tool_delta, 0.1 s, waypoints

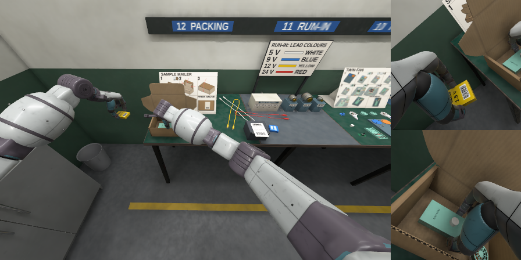R -173 620 636, 1 100 0, 2 0 100, 30, tips 21 25 153, 21 96 155, 9 56 78. L -435 478 596, 0 100 -1, -19 -1 -98, 26, tips 22 -28 153, 22 -93 154, 9 -56 78. Base. Head 0 46. Camera 647, 0 72 69, 100 0 0

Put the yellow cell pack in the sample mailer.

R500500502500500499485t501508499i501491499m500500500 L500500500500500500484t501486497i502517497m500500500 B501500500 E504500
